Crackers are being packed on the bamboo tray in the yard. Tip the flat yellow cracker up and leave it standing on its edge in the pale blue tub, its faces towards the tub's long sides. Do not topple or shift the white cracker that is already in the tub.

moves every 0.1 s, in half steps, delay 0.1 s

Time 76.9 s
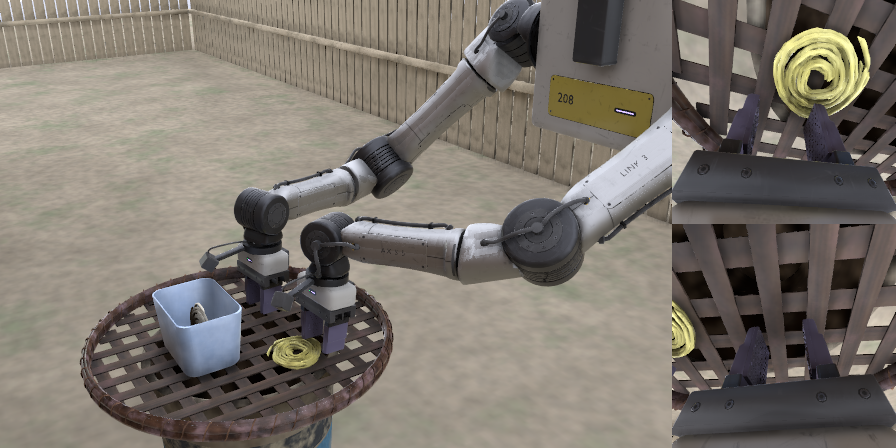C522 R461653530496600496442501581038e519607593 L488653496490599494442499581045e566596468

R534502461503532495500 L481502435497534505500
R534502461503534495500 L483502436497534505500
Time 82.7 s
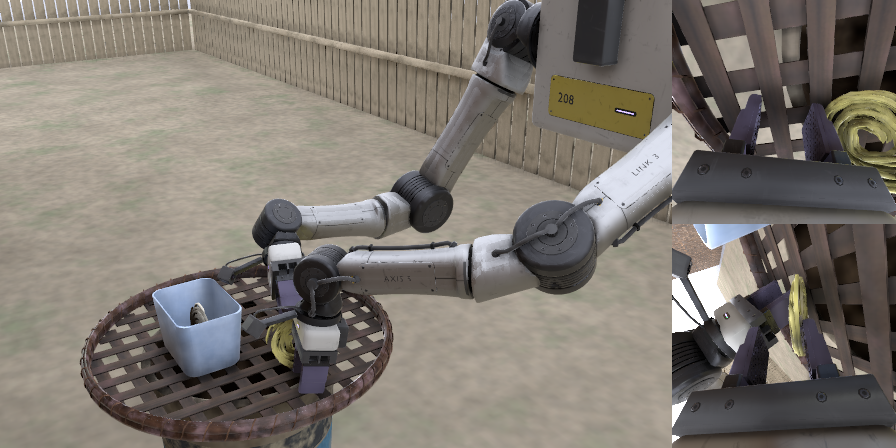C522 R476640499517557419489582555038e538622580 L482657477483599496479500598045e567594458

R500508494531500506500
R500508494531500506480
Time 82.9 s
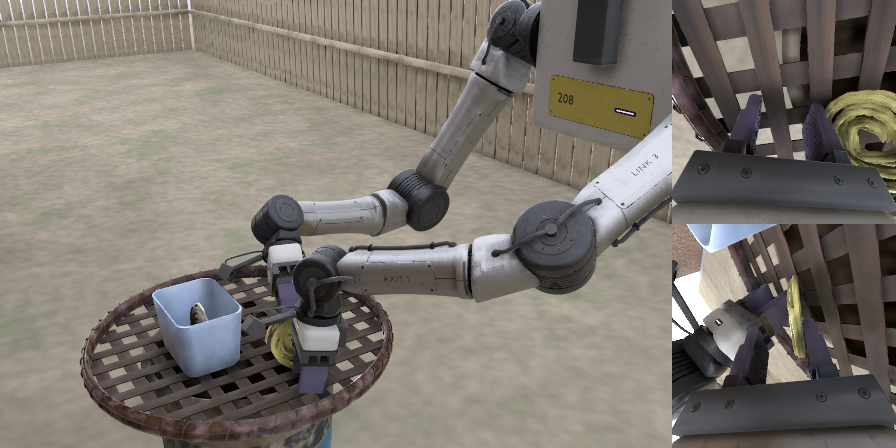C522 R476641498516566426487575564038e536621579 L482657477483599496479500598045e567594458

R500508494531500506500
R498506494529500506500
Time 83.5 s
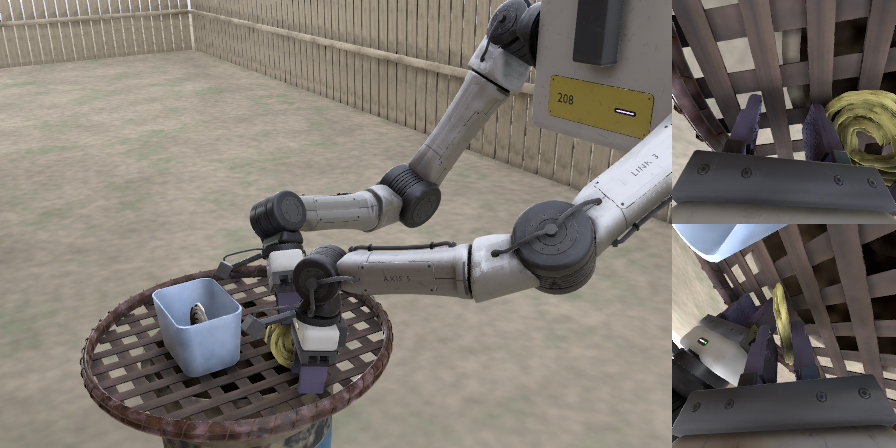C522 R476643496512581443484559579018e531617577 L482657477483599496479500598045e567594458

hold
hold
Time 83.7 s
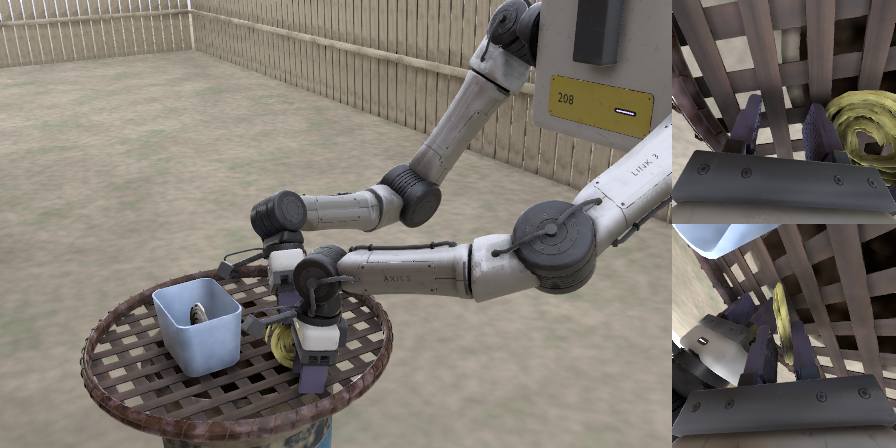C522 R476643497512581443484559579018e531617577 L482657477483599496479500598045e567594458

hold
hold
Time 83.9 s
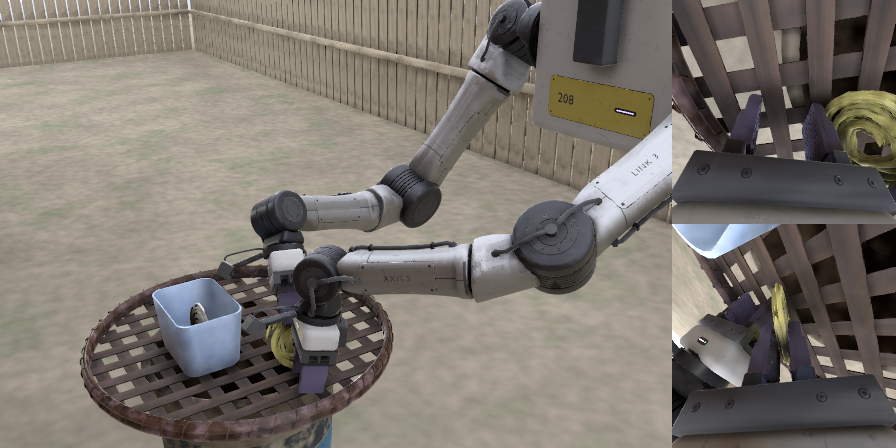C522 R476643497512581442484559579010e531618577 L482657477483599496479500598045e567594458

hold
R500500500
R500500500500500500497
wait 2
R501484502507512496500 L503480495
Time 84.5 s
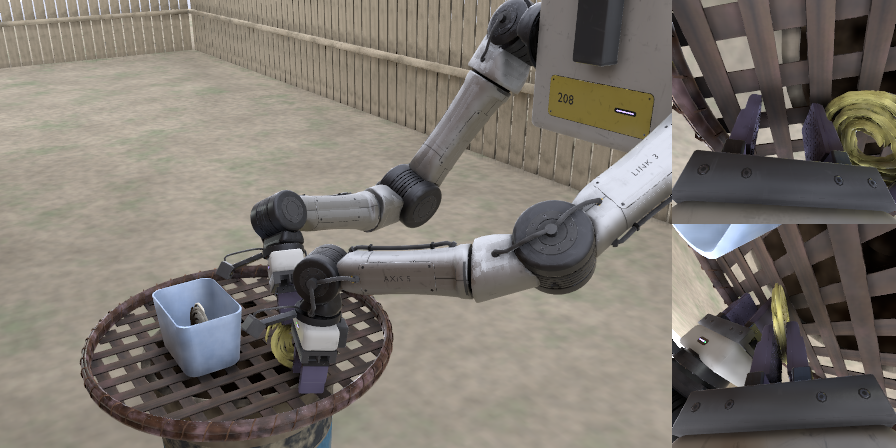C522 R476643497512581442484559579010e531618577 L482657477483599496479500598045e567594458

R501466502513526494500 L507458490e506492463
R501450502517532493500 L518438482e513490446
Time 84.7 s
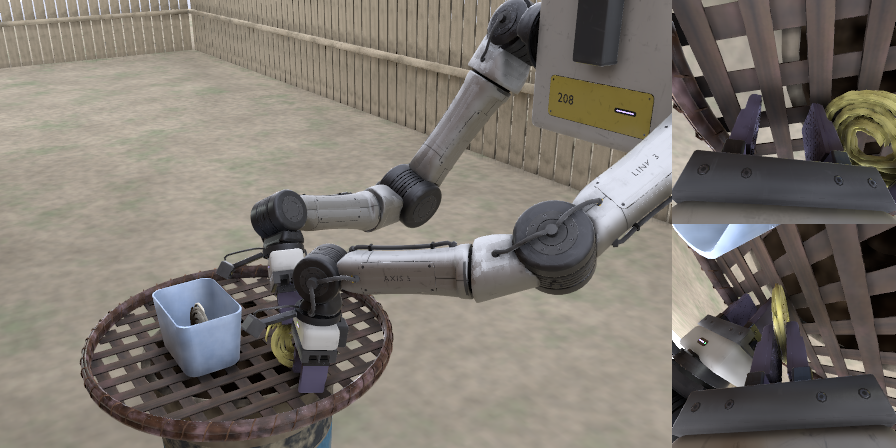C522 R477642497511582444487558581009e531618577 L483656477483599496479500598045e567594457

R501442502517532493500 L529432477e521492437
R499436502517532493500 L541432476
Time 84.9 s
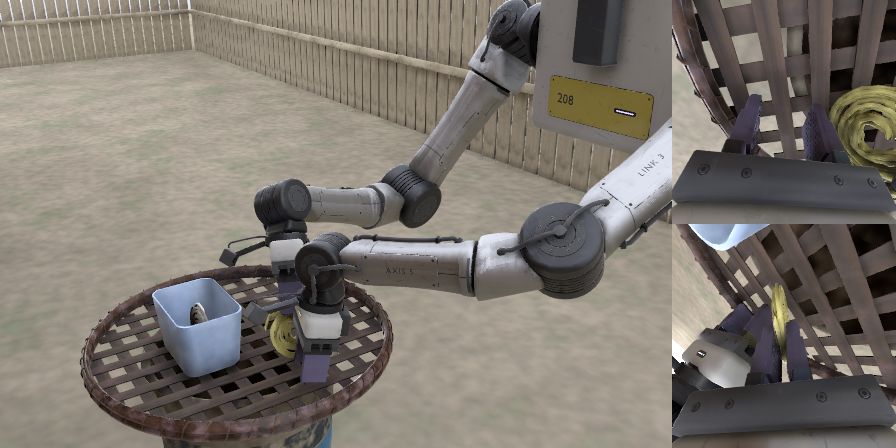C522 R477637497507585447498553585009e531617576 L484649476483598496479500598045e569593451

R495436504517534493500 L550436477
R491436505516534491500 L558440479
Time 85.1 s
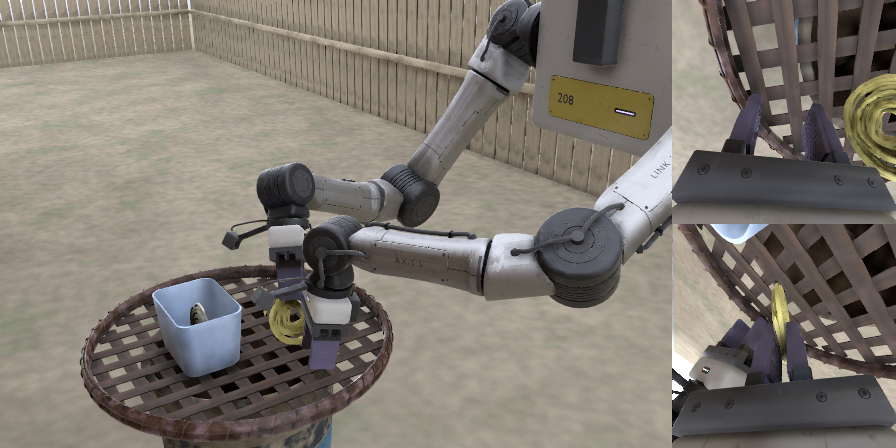C522 R476630498503588452509548587009e530616575 L488642473483598496479500598045e572592444

R486438502518532491500 L562446478
R478442502519532492500 L564450477
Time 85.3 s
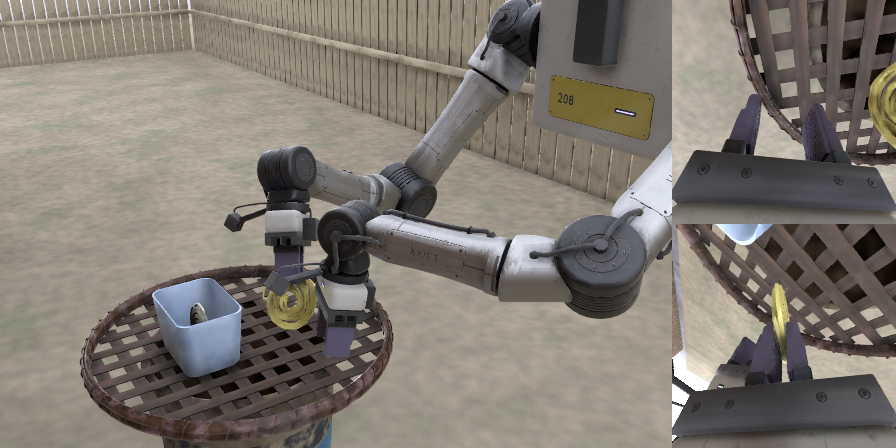C522 R476623498500590457521542588009e528614572 L494635471483598496479500598045e576592438

R468448503517532493500 L564456477
R456458507517532493500 L557464481
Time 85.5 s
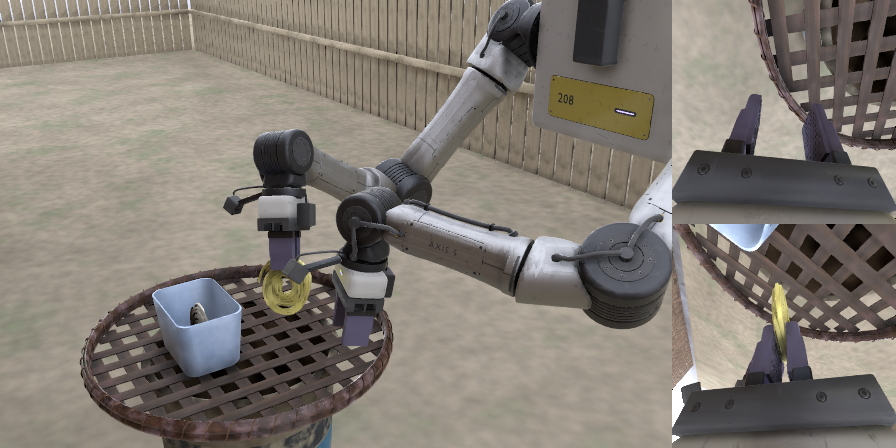C522 R474617498498593463533535588009e525611568 L501630468483598496479500598045e580592432

R448468509517532493500 L546474486
R445478512517532493500 L527486492
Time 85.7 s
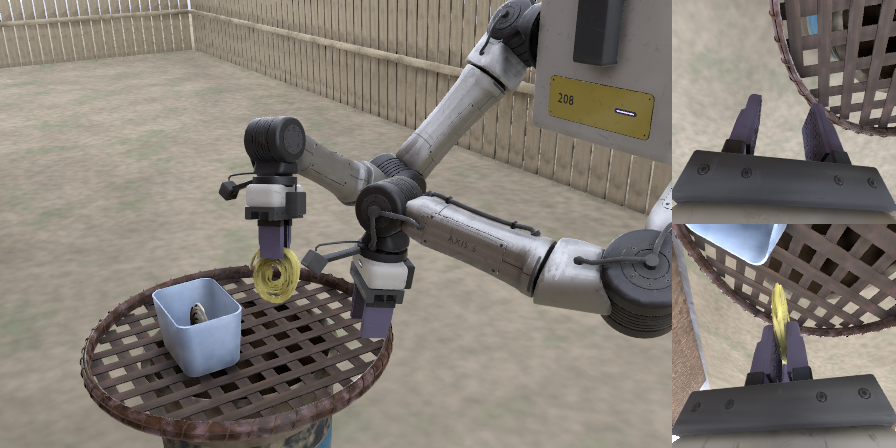C522 R469613499497595469544529585009e521607565 L507626466483598496479500598045e585592427

R441484513517532493500
R440490516517532493500
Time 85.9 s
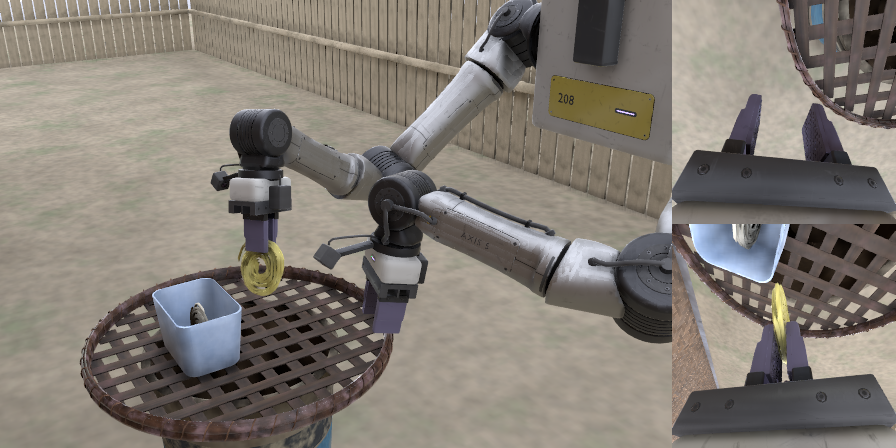C522 R464610500496597476554523581009e518603562 L510624465483598496479500598045e587592425

R440494516517534493500
R441498517517534493500
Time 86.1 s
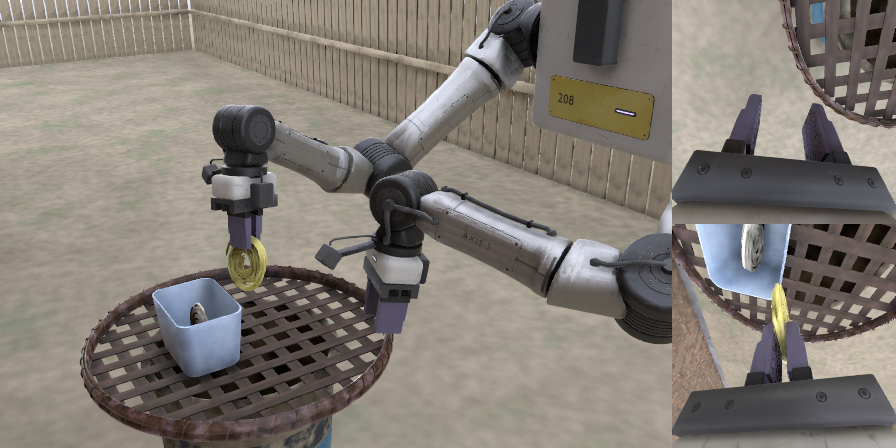C522 R457609501496598482564516575009e514598560 L510624465483598496479500598045e587592425

R442500515517532493500
R450502513517532493500
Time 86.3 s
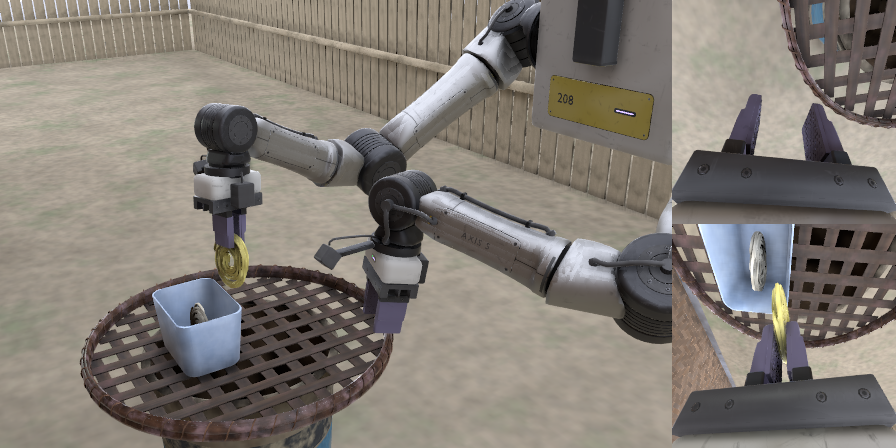C522 R451609503497599489573510567009e511592557 L510624465483599496479500598045e587592425

R459500510517530495500
R478500504512518497500
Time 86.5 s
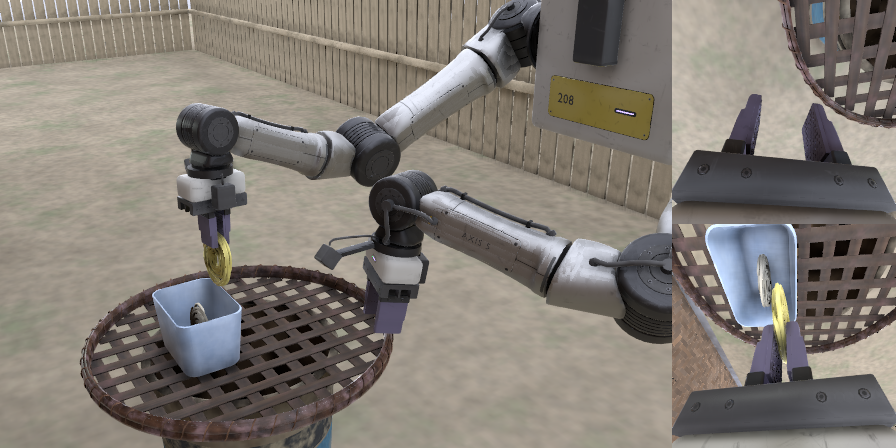C522 R446609504499600495581504559009e508586554 L510624465483599496479500598045e587592425

R494500500504506499500
hold
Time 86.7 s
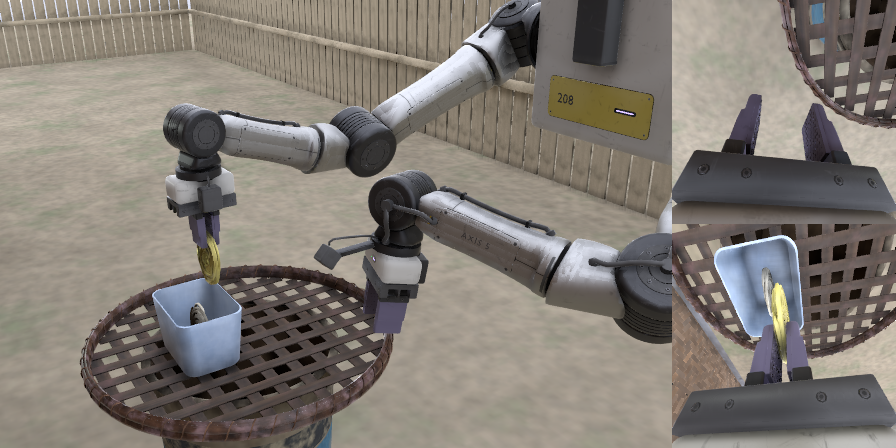C522 R443609505501600500585500552009e507582552 L510624465483599496479500598045e587592425

hold
R502522499499502502500
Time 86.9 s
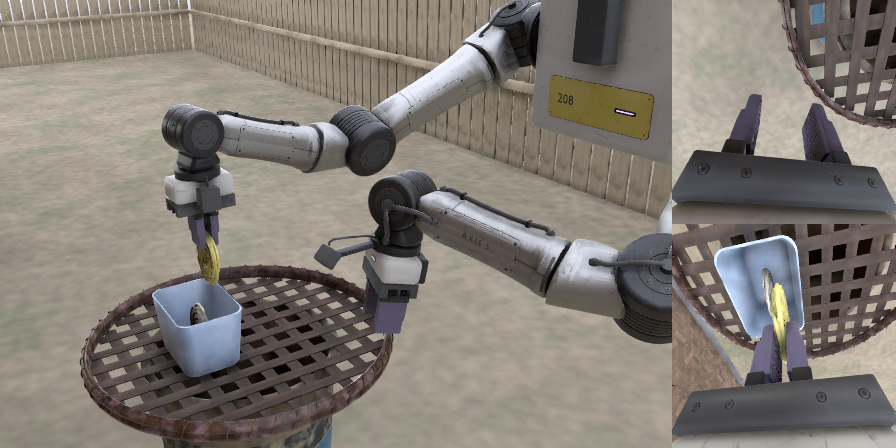C522 R443609505501600500585500552009e507582552 L510624465483599496479500598045e587592425

R501546498
R501572498
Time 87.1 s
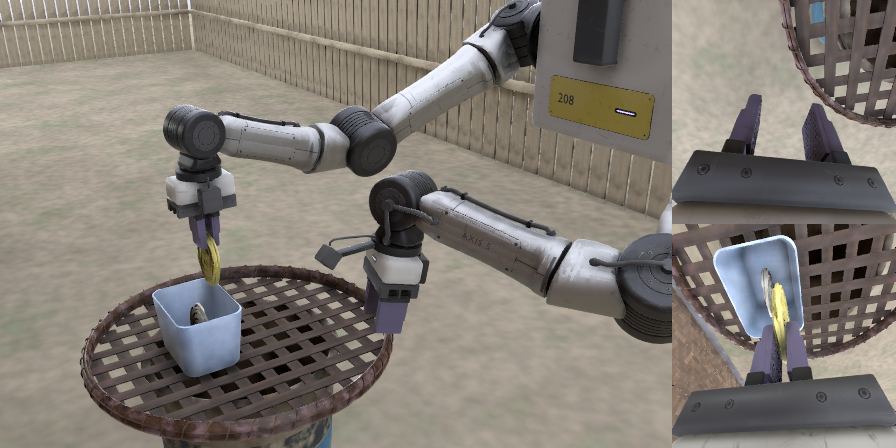C522 R443611505500600500586500552009e507582552 L510624465483599496479500598045e587592425

R502586499
R502590499
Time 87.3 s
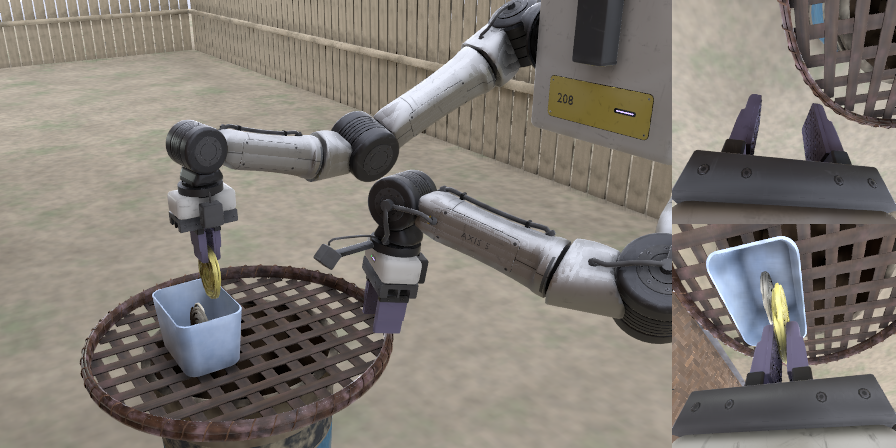C522 R443618505500600499586501551009e508585552 L510624465483599496479500598045e587592425

R500578500
R500560500
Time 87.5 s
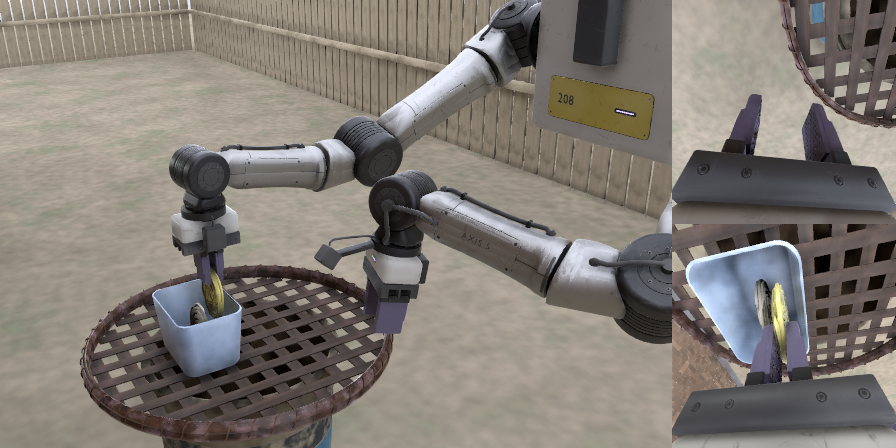C522 R443627505500600499586500551009e510587552 L510624465483599496479500598045e587592425

R498542501
R500530500
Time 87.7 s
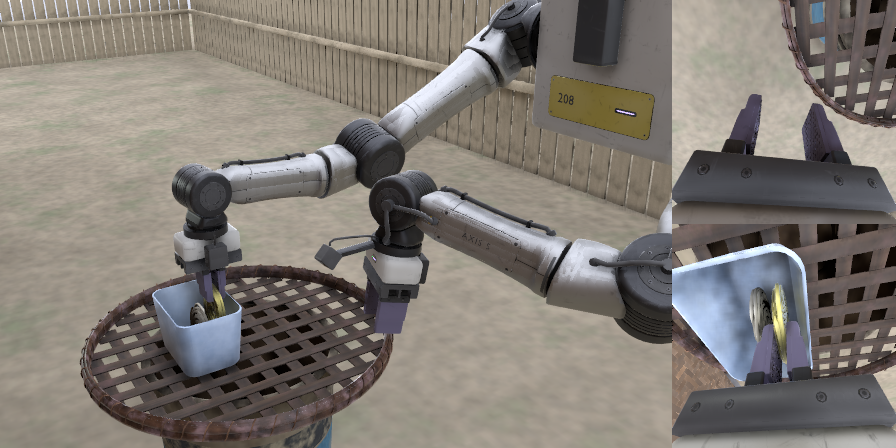C522 R443634505500600499586500551009e511588551 L510624465483599496479500598045e587592425

R500520500
R500512500
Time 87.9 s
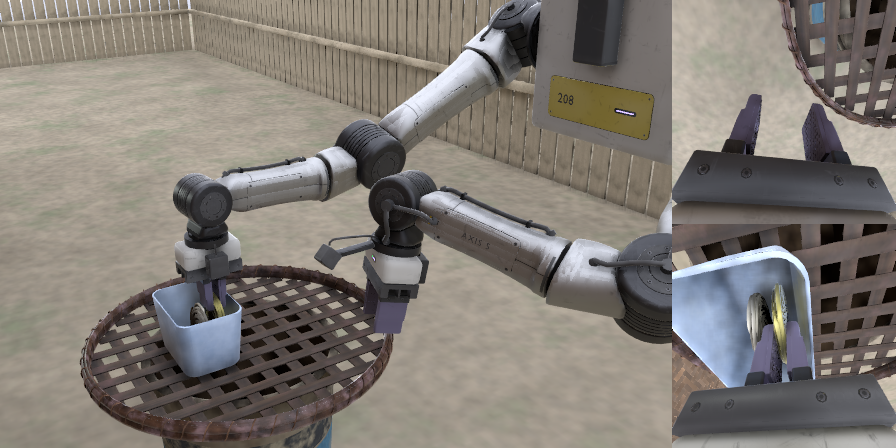C522 R443638505500600499586501551009e511588551 L510624465483599496479500598045e587592425

hold
hold
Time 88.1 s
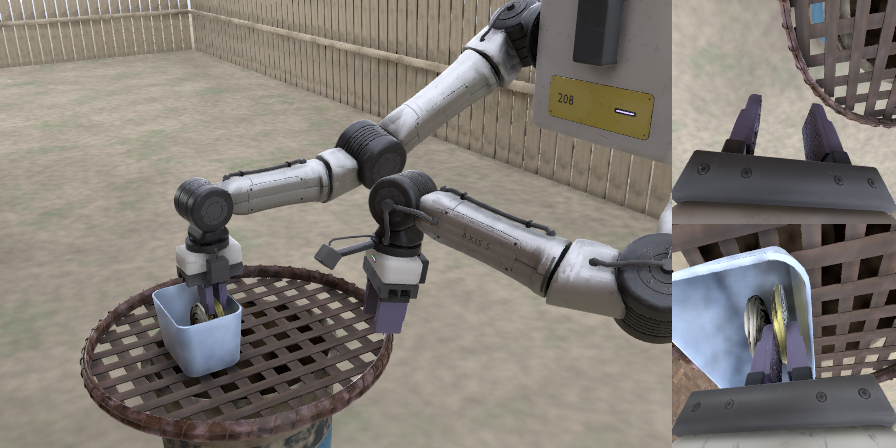C522 R443639505500600499586501551009e511588551 L510624465483599496479500598045e587592425

hold
R500502500500500500507
hold
